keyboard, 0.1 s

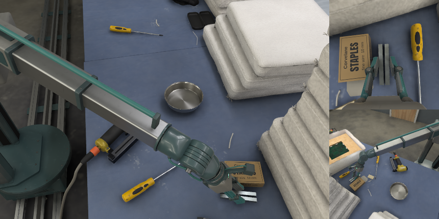R 221 812 373, 61 79 -7, -11 0 -99, 29. Camera 834, 0 75 66, 100 0 0

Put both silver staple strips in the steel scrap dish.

> x29
